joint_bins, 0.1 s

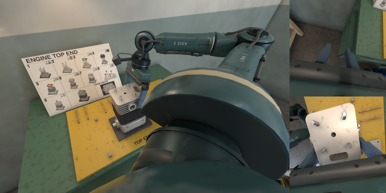R joints 72 108 -70 127 -73 77 -41, 297 -396 183, 14 25 -96, 86 -51 0, 110. L joints 93 74 -100 131 -119 48 38, 453 210 166, 58 -34 -74, -50 -86 0, 40. Torso joints 377. Base. Head -62 41. Camera 69 -74 513, 36 -66 -66, -88 -47 0

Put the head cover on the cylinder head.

131 129 137 125 134 139 128 255 128 128 128 128 128 128 128 94 128 128 128 128 128 128
